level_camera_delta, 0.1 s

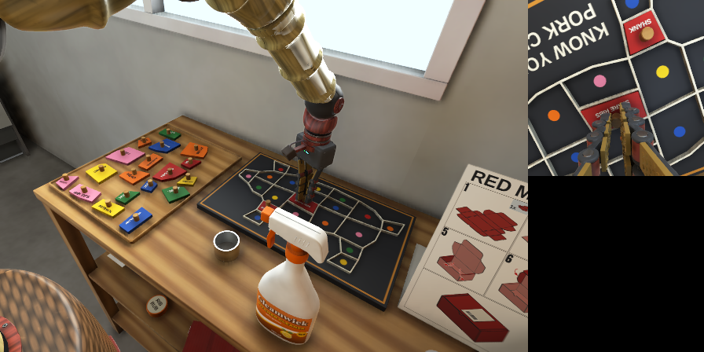R 146 544 603, 1 100 0, -58 0 82, 10. Base. Camera 1450, 4 63 78, 100 -6 0

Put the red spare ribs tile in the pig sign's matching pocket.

R500501500500500500524 B500500500
